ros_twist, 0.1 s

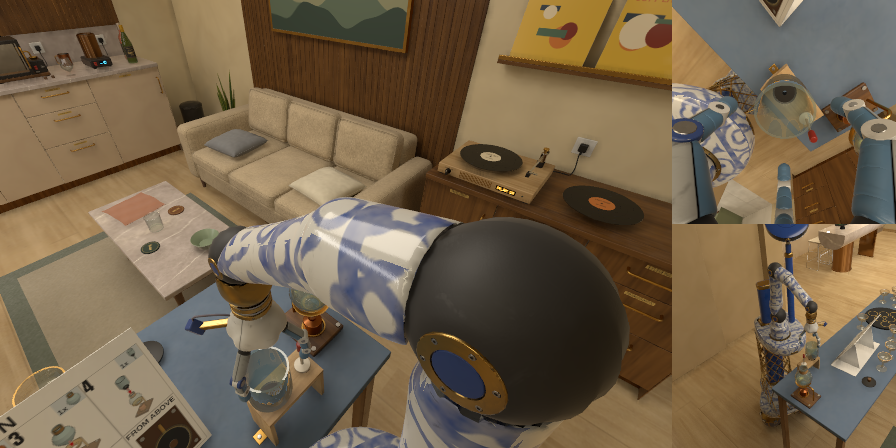R 344 107 1080, 0 0 -100, 71 -70 0, 115, tips 0 -65 147, 57 33 147, -57 33 147. Base. Camera 19 116 1621, 71 -32 -62, -41 -91 0

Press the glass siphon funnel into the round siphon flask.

twist: {linear: {x: 0.000, y: 0.000, z: 0.000}, angular: {x: 0.00, y: 0.00, z: 0.00}}
gripper: {position: 0.116}
thumb: {thumb_x: 0.000, thumb_y: 0.000, thumb_z: 0.000}
index: {index_x: 0.000, index_y: 0.000, index_z: 0.000}
middle: {middle_x: 0.000, middle_y: 0.000, middle_z: 0.000}
cmd_vel: {linear: {x: 0.000, y: 0.000}, angular: {z: 0.00}}
